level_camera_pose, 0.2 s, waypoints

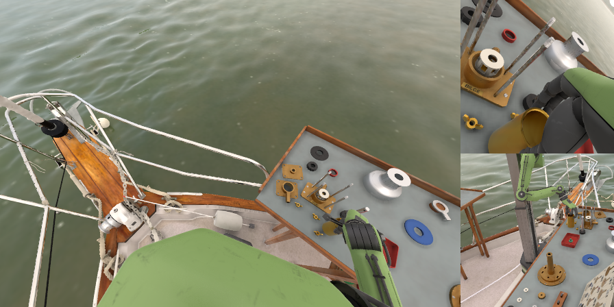R 438 664 98, 8 99 -10, 77 0 63, 49, tips 15 13 125, 24 77 126, 6 78 125, -10 40 62. Base. Camera 772, 0 83 55, 100 0 0
R609666275508599490577500563049t500500500i500500500m500500500r500500500 B500500500

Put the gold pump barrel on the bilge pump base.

R606658278510599490575499566034t501525495i499487498m500488497r500500497
